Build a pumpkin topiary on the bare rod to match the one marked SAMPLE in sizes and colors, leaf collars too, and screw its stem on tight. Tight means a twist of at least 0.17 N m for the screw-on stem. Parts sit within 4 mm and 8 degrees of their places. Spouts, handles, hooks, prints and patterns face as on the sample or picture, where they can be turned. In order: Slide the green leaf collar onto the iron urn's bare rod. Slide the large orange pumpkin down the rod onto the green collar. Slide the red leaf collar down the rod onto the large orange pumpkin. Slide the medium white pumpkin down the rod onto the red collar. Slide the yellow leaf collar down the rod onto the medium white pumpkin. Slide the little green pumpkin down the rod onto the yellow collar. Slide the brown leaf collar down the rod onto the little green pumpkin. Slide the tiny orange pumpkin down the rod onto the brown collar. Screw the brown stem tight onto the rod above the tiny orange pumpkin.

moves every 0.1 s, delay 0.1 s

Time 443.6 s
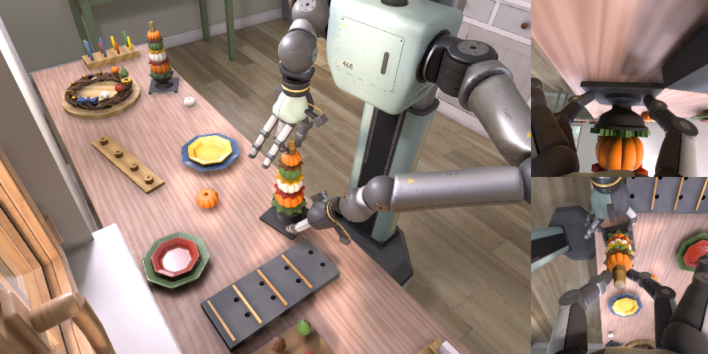C543 R514644430500600500424500434019t500481645i523603629m500518647r477603629e514539505 L522703423455576548426499432072t500545645i523398629m500456646r477397629e622619372

R498501501500523500500t500514494m500479490r500494505
R498501501499543500500t500514494i500494505r500494505
R498500501499553501500t500516494i500494505m500479491r500494505
R499500501499555501500i500494505r500494505
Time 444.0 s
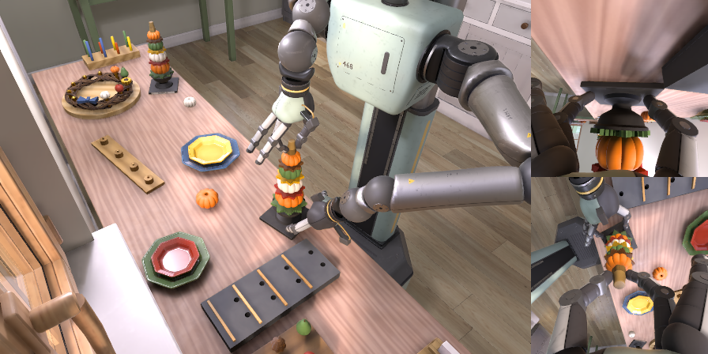C543 R514645430500600500407500462016t500482645i523598633m500516646r477597633e510540505 L522703423455576548426499432072t500545645i523398629m500456646r477397629e622619372

R499500501499555500500i500493505m500479491r500493505
R499500501499555500500i500493504r500493504
R499500501500554500500i500494504r500493504
R499500501500555500500i500494504r500493504
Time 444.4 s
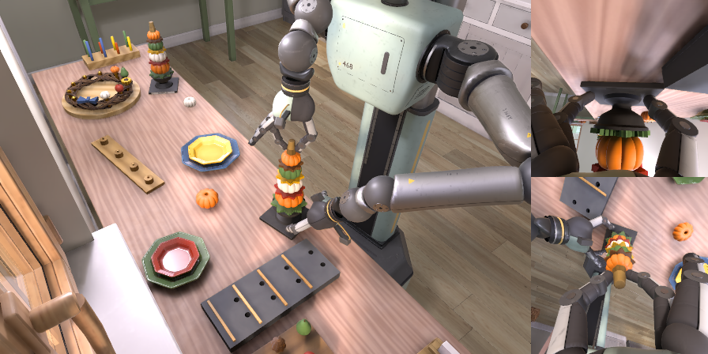C543 R514645430500600500410500543016t500482645i523590639m500516646r477590639e503544504 L522703423455576548426499432072t500545645i523398629m500456646r477397629e622619372

R500500501499555500500i500493504r500493504
R500500501499554500500i500497502m500478490r500493504
R500500501499555500500e490510495
R500500501500555500500i500499500
